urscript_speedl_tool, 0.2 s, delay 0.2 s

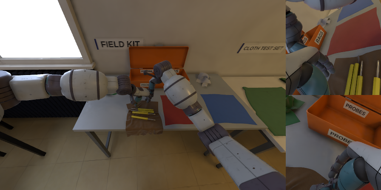R 61 563 561, -15 91 -38, -1 39 92, 0, tips 22 51 150, 30 68 153, 6 70 153. L -4 562 481, -5 99 10, -82 2 -57, 69, tips 21 -14 153, 30 -103 155, 6 -104 155. Base. Head 0 45. Camera 1448, 0 71 71, 100 0 0

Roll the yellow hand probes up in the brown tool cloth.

speedl(in_tool([0.011, 0.025, -0.004, 0.11, -0.07, 0.00]), a=5) # right
rq_move(255) # right
set_thumb([0.000, 0.015, -0.007]) # right
set_index([0.000, -0.015, -0.007]) # right
set_middle([0.000, -0.007, -0.004]) # right
speedl(in_tool([0.015, 0.007, 0.002, 0.07, -0.17, 0.23]), a=5) # left
rq_move(106) # left
set_thumb([0.000, 0.000, 0.000]) # left
set_index([0.000, 0.000, 0.000]) # left
set_middle([0.000, 0.000, 0.000]) # left
set_base([0.000, 0.000, 0.00])
set_head([0.00, 0.00])
